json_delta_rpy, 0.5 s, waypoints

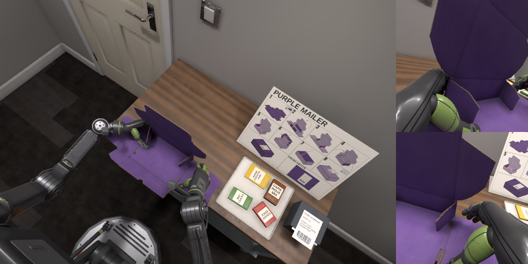R 528 -131 906, 8 46 -89, 100 -6 6, 96, tips 15 -12 123, 21 104 125, 4 103 126, -13 102 122, -27 101 104. L 580 92 879, 6 -90 -43, -93 11 -36, 81, tips 18 2 124, 21 -94 125, 4 -94 125, -13 -95 122, -27 -94 107. Base. Camera 326 -237 1810, 38 19 -91, 57 -82 7

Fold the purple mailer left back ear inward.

{"right": {"position": {"x": -33.6, "y": -39.0, "z": 20.5}, "rotation": {"roll": -22.5, "pitch": -23.5, "yaw": -6.7}, "thumb": {"thumb_x": 0.1, "thumb_y": 0.3, "thumb_z": 0.4}, "index": {"index_x": 0.4, "index_y": 0.3, "index_z": -0.5}, "middle": {"middle_x": 0.0, "middle_y": 1.6, "middle_z": -0.1}, "ring": {"ring_x": 0.0, "ring_y": 3.0, "ring_z": -0.1}, "little": {"little_x": -0.2, "little_y": 2.3, "little_z": -1.1}}, "left": {"position": {"x": 1.2, "y": 1.7, "z": -6.1}, "rotation": {"roll": 0.9, "pitch": -1.5, "yaw": 0.3}, "grip": 0.68, "thumb": {"thumb_x": -26.5, "thumb_y": -5.5, "thumb_z": -2.9}, "index": {"index_x": 0.4, "index_y": 0.1, "index_z": 0.0}, "ring": {"ring_x": 0.0, "ring_y": -0.2, "ring_z": 0.0}, "little": {"little_x": -0.3, "little_y": -1.6, "little_z": 0.0}}}
